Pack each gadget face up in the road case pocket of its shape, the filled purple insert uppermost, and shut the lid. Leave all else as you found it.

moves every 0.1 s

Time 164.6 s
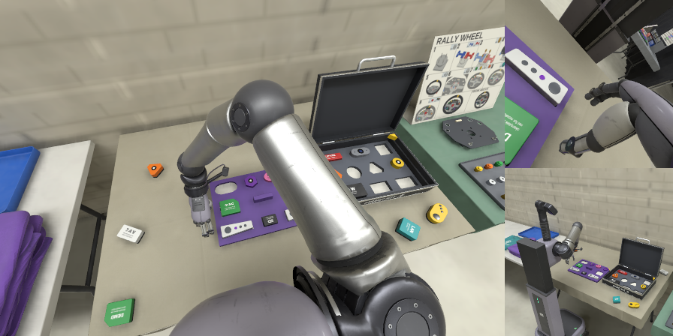C557 R464653298500600500514500401067t513499605i520579605m505579606r492534555e502553305 E486557

R492506494500496501500
hold
hold
hold
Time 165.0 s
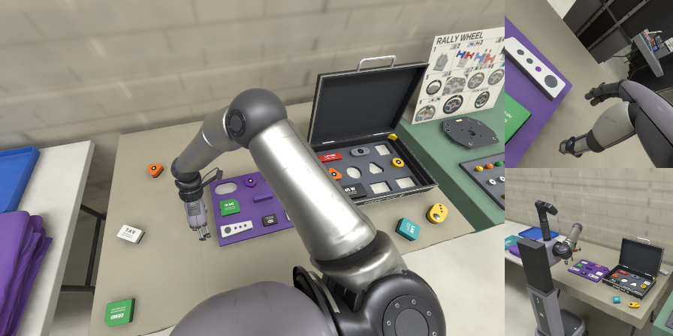C557 R462655297500600500518500402067t513499605i520579605m505579606r492534555e500555305 E486557

hold
B495505500
B487514500
B477523500
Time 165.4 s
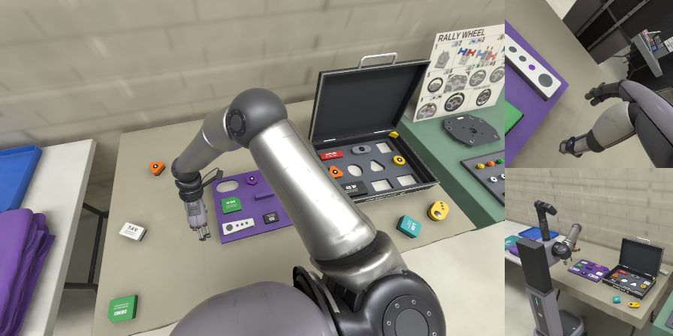C557 R461655296499600500518500402067t513499605i520579605m505579606r492534555e500555305 E486557

B469531501
R499499497 B462538501
B458543501
B455545500
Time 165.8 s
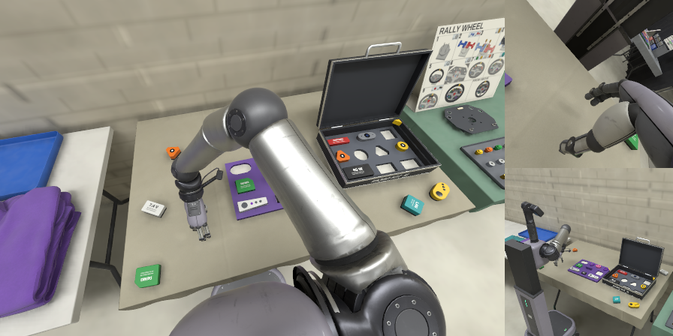C557 R462655297500600500518500402067t513499605i520579605m505579606r492534555e502555308 E486557

B455545500
B458542501
B462538501
B468532501
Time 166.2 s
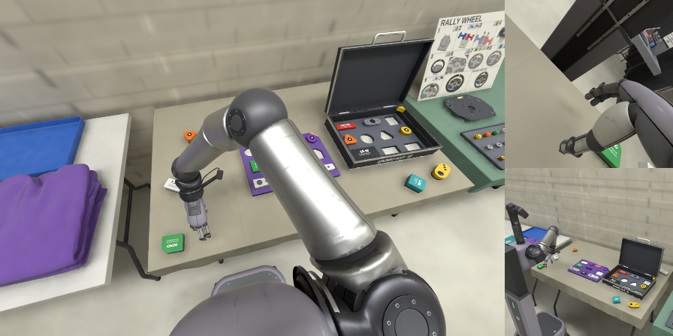C557 R462655297500600500518500402067t513499605i520579605m505579606r492534555e501555306 E486557

B476525500
B485515500
B494507500
B500511500
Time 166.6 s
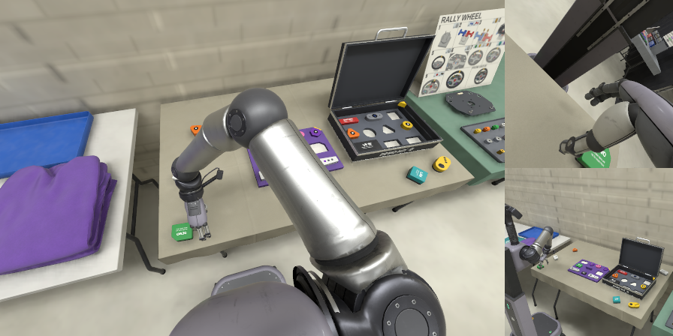C557 R462655297500600500518501402067t513499605i520579605m505579606r492534555e501555306 E486557

B501526500
B500540500
B500545500
B500541500
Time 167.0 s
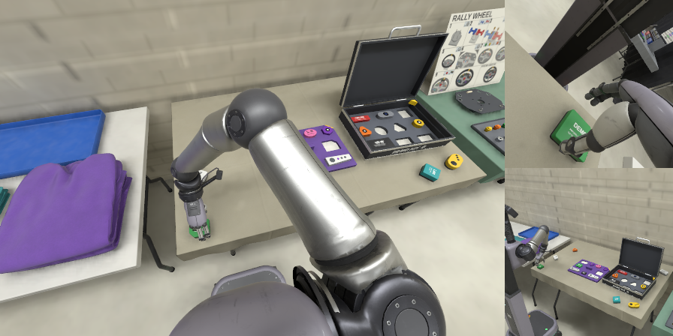C557 R462655297500600500518500402067t513499605i520579605m505579606r492534555e504555306 E486557

B500529500
B500513500
hold
hold
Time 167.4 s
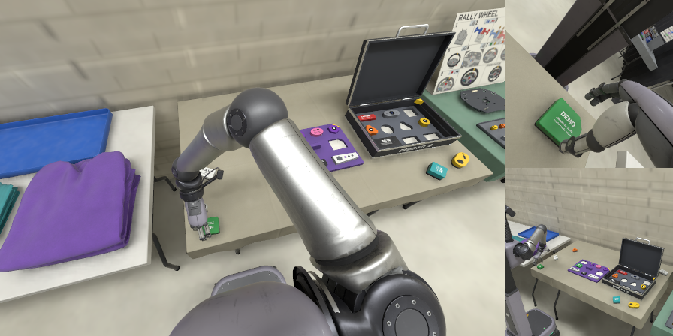C557 R462655297500600500518500402067t513499605i520579605m505579606r492534555e500555305 E486557

hold
hold
hold
hold
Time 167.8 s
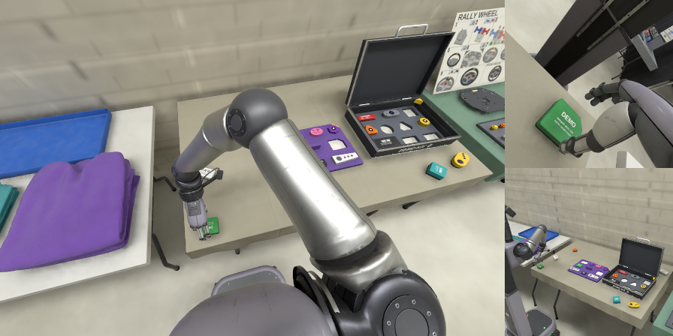C557 R462655297500600500518500402067t513499605i520579605m505579606r492534555e501555306 E486557

hold
R500510500e500511504
R499520501t500506501i500498501m500498500e503521508
R499527501t500502500i500499500e503529510
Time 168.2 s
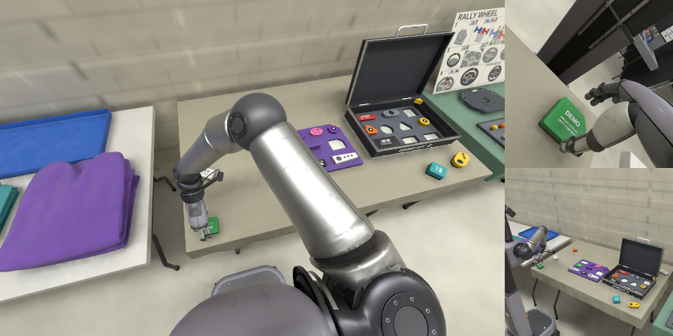C557 R462659297500600500518500402064t513502605i520578606m505579606r492534555e501558307 E486557

R499527501t500506500i500497500m500497499e504529509
R500519500t500511500i500495500m500495500r500500498e503521506
Rt500498500i500501500m500501500r500500501
Rm500502500
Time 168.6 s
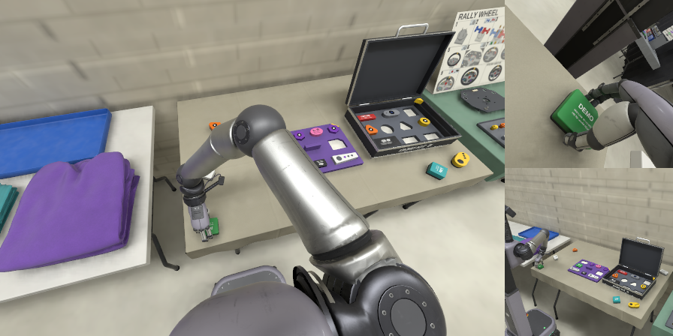C557 R462664297500600500518500402057t513506605i520576606m505576605r492534555e502565309 E486557

hold
hold
hold
Rt500503499i500497499m500495500
hold
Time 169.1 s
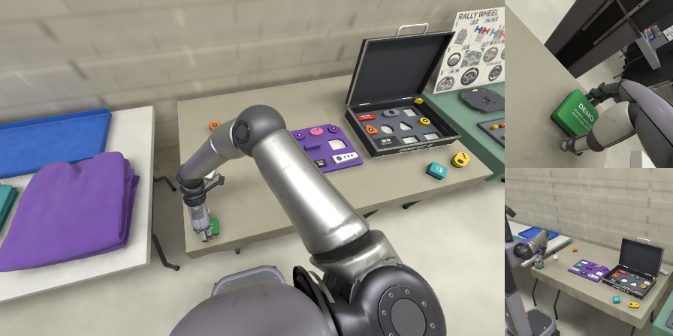C557 R462664297500600500518500402061t513503605i520576605m505576605r492534556e502565309 E486557

Rt500503500i500496500m500495500
Rt500505500i500494500m500495500
Rt500506500i500494500m500495500
Ri500495500m500495500
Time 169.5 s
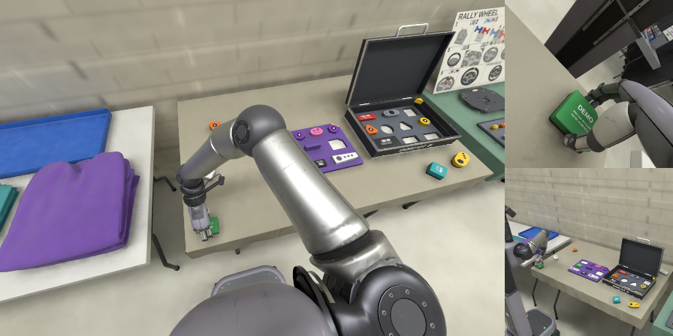C557 R462664297500600500518500402051t513507604i520571605m505570605r492534556e502565309 E486557

Rt500501500i500499500m500499500
Rt500508500i500497500m500497500r500500499
Rt500515499i499494500m500494499r500500497
Rt501519498i499491499m500492498
hold
Rt501518498i500490499m500490498r500500498
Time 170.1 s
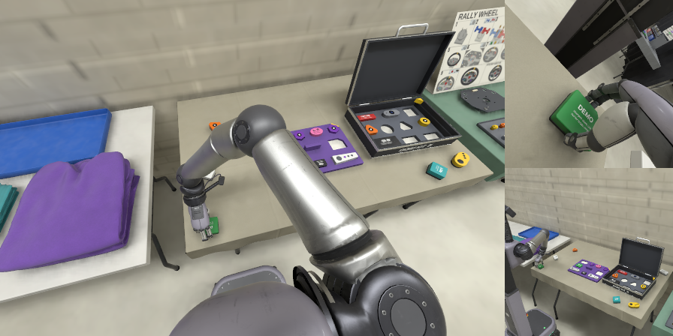C557 R462664297500600500518500402049t513508604i520570605m505570605r492534553e502565309 E486557

Rr500500498
Rr499500498
Rr499500498
hold
R500493500500501500500r500501498
R500480500
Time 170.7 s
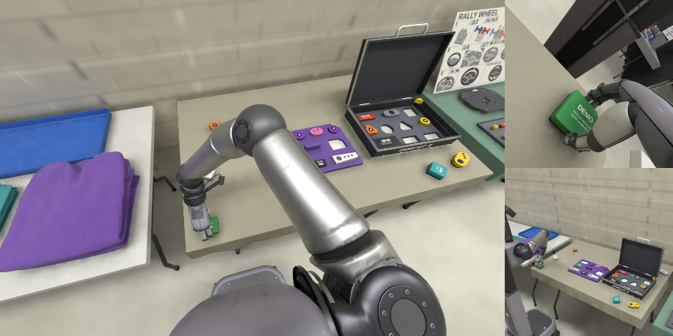C557 R462664297500600500517500402049t513508605i520570605m505570605r491534550e502565309 E486557

R508467505500506500500
R521457514500514500500r500501498
R537460525500525500500
R550472533500533500500
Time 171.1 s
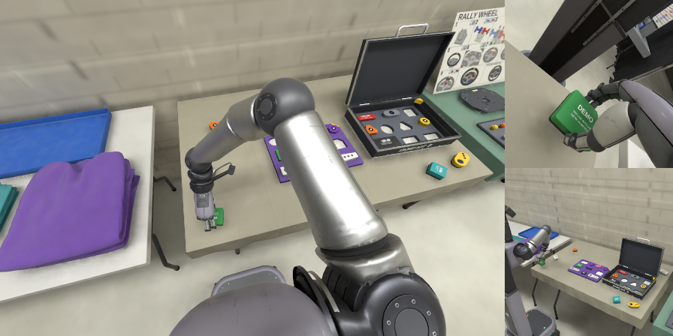C557 R469651303500600501500501400049t513508605i520570605m505570605r491536547e511554311 E486557

R558485538499539500500
R561494541499541500500
R561498541499542500500
R562499541500542500500e566494497
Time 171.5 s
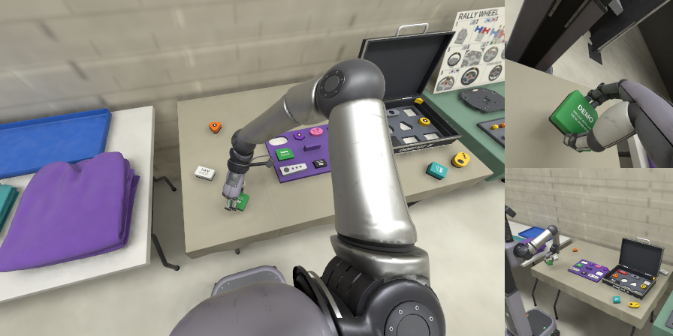C557 R486649314499600500461500408049t513508605i520570605m505570605r491536547e534549313 E486557

R562500541500542499500
R562499542500542499500
R562499542500542499500
R562499542500542500500
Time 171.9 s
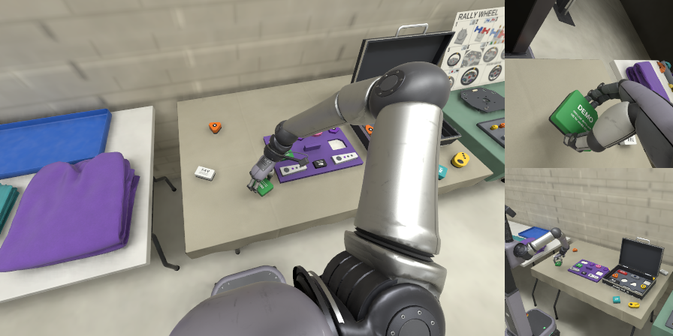C557 R509649330500600500419500442049t513508605i520570605m505570605r491536547e554549310 E486557

R562499542500542500500
R561500541500542500500
R561500542500542499500t502519498i499490500m500491499
R561500542501542499500e530506484
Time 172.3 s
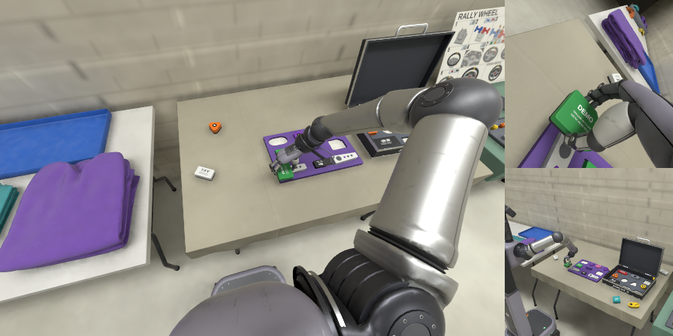C557 R529649344500600500401500486049t513508605i520570605m505569605r491536547e569551305 E486557

R562499542501542500500e526507486
R562499542501542500500
R562499542500542500500
R562499542500542499500
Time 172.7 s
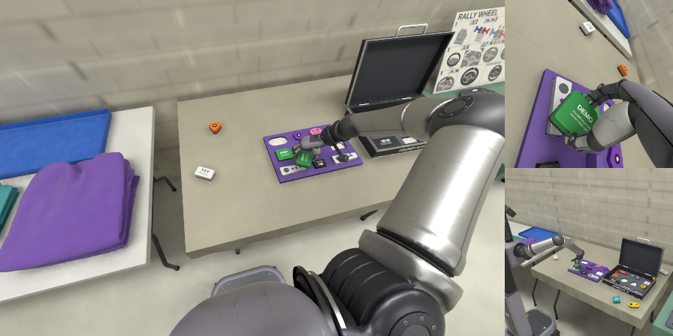C557 R549649358500600500406500533049t514508605i520569606m505569605r491536547e576554301 E486557

R561499541500542499500
R562499542501543499500
R562499542501543500500
R562499542501542500500
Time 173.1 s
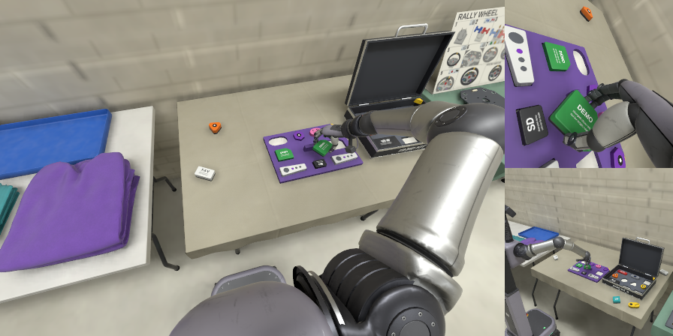C557 R570649372500600500432500573049t514508605i520569606m505569605r491536547e579558300 E486557

R560503541501541500500
R558509541500540499500
R547517534500534499500
R531524523501523499500
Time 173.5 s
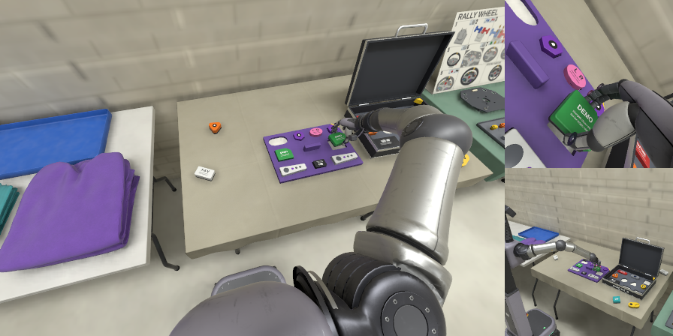C557 R589653384500600499468501595049t514508605i520569606m505569605r491536547e575567305 E486557

R515524511
R505516504
hold
hold
